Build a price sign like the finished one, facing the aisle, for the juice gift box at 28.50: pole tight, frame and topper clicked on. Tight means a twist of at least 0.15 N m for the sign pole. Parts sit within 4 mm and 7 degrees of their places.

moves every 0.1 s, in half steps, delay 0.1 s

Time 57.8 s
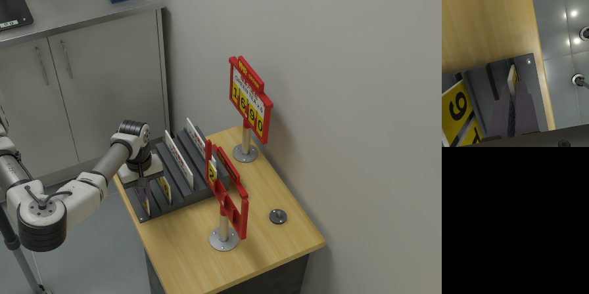C547 R450809489504599489410499456004e413732414

R500420500
R504406499e488458496
R513404492
R525408484
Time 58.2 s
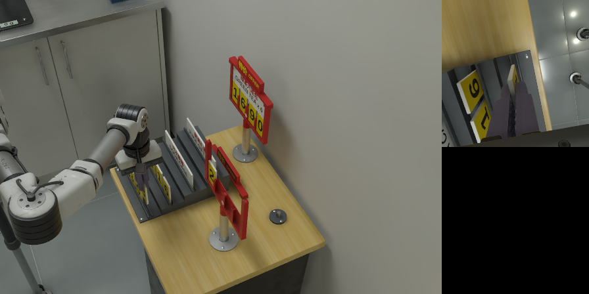C547 R451790489505599489410499456004e410721413

R541418472
R554430462
R566438456
R568442454
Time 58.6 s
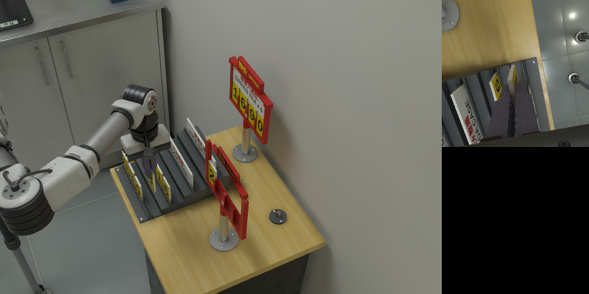C547 R459775483504599489410499456004e408715413

R570446456500502498500
R573448461
R580456468
R589466477
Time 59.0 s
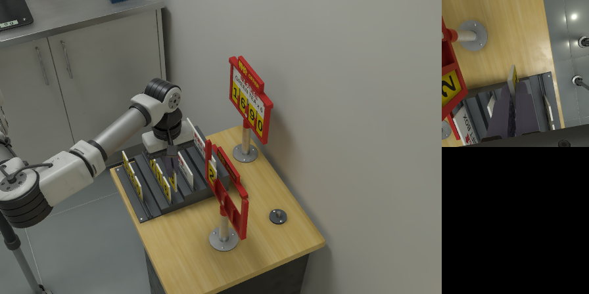C547 R476761473505599490410500457004e410710416

R592480492e552500541
R593492502e559506548
R579502510e553506547
R561506512e541506539
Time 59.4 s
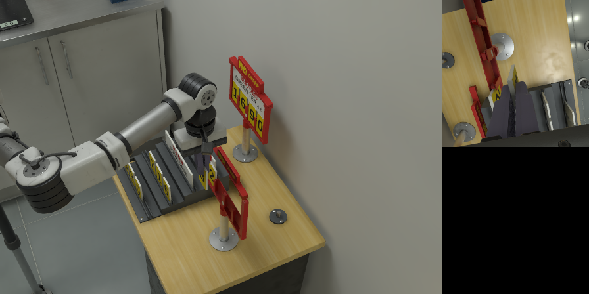C547 R494757471504599490410499457004e419711423

R533504507498500498500
hold
R500500500
hold
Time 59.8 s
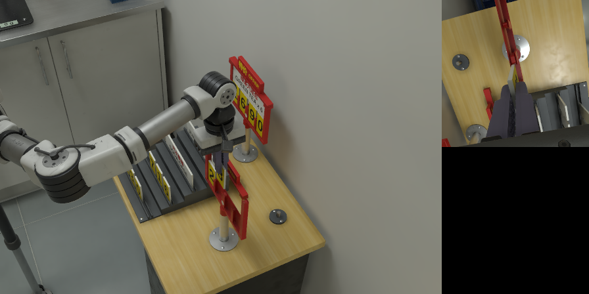C547 R502758473505599489410500457004e424711428

R500504500
R500512502
R500520502500502500500
R500524502
